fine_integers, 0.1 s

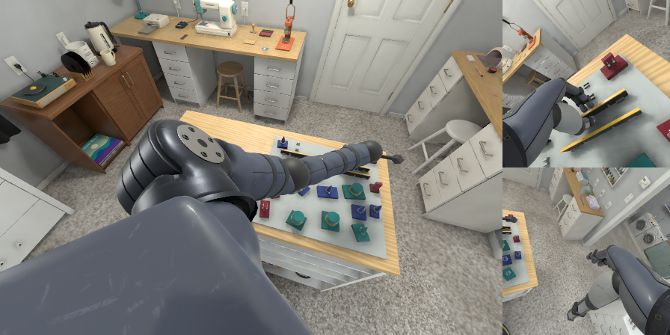R 496 -114 1337, 0 0 -100, 100 0 0, 96, tips 15 -12 123, 21 106 124, 4 106 125, -13 107 122, -28 104 102. L 695 313 892, 0 -1 -100, -70 -71 1, 13, tips 15 -33 125, 24 -60 125, 6 -61 126, -10 -40 66, -21 -39 59. Base. Head 62 54. Camera 85 64 1575, 28 52 -81, 88 -47 0
49595,-11400,133654,-22216,-22210,4,9600,1494,-1205,12306,2111,10565,12424,395,10633,12532,-1254,10669,12163,-2815,10436,10223,69547,31276,89233,29015,-11891,-6,1292,1534,-3276,12486,2410,-6050,12541,636,-6088,12564,-1017,-4041,6577,-2138,-3940,5908,0,0,0,10785,9466

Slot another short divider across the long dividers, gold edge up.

49609,-11379,133651,-22219,-22215,0,9600,1492,-1200,12307,2112,10562,12425,393,10631,12533,-1256,10666,12164,-2816,10434,10224,69562,31312,89213,29014,-11890,-10,136,1534,-3871,12485,2409,-5605,12540,636,-5544,12564,-1023,-3999,6558,-2111,-3931,5912,0,1,1,10770,9463
